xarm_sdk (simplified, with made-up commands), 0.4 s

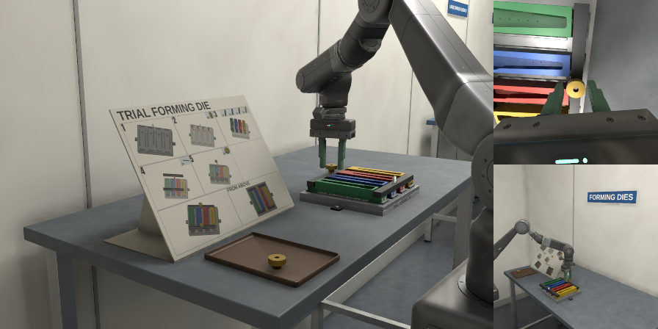R 616 -373 77, 0 0 -100, 97 23 -1, 38. Base. Camera -97 771 358, 65 -73 -21, -75 -66 0
arm.set_servo_cartesian([615.8, -373.0, 77.2, -179.7, 0.0, 103.6])
arm.set_gripper_position(296)
base.move(0.0, 0.0, 0.0)

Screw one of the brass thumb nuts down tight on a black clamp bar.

arm.set_servo_cartesian([615.7, -372.9, 77.0, -180.2, -0.1, 138.9])
arm.set_gripper_position(2)
base.move(0.0, 0.1, 0.0)
